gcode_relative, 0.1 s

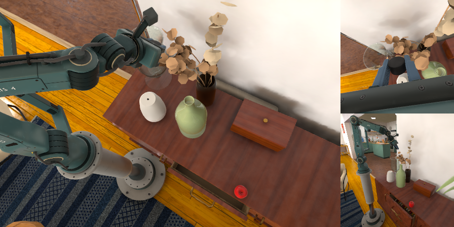R 417 52 485, 53 40 -74, 46 -88 -14, 32. Camera 319 -332 964, 6 36 -93, 86 -49 -13

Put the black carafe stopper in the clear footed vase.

G91 G1 X0.4 Y22.5 Z-8.8 A-1.0 B3.6 C1.0 S0.4
